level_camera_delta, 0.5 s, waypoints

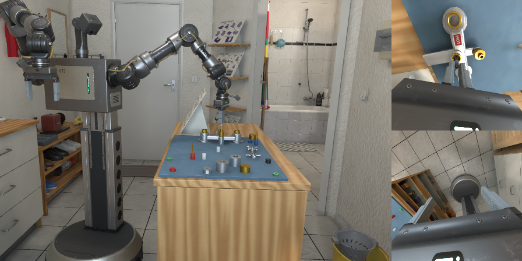R -612 148 1250, 0 100 0, -98 0 20, 110. L 149 306 1687, 0 100 0, -43 0 -90, 12. Base. Camera 1292, 1 21 98, 100 -3 0

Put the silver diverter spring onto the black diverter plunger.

R500500500 L499514500500500500488 B500500500
